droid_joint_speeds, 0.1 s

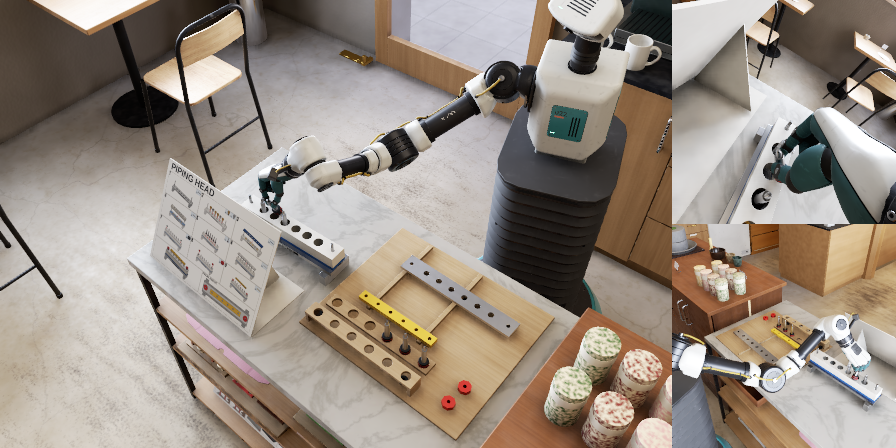R joints 48 45 67 -3 -99 81, 483 -680 945, 20 -6 -98, -28 -96 0, 0, tips 15 36 124, 16 56 125, 7 45 62, -10 43 56, -22 41 51. Torso joints 264. Base. Camera 1520 45 2160, -61 -32 -73, -40 91 -6

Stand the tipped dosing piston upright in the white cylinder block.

[-0.17, 0.10, 0.23, 0.15, -0.12, 0.08, 1.00, 0.000, 0.000, 0.000, 0.011, -0.011, -0.002, 0.000, 0.000, 0.000, 0.000, 0.000, 0.000, 0.000, 0.000, 0.000, 0.000, 0.000, 0.000, 0.00]
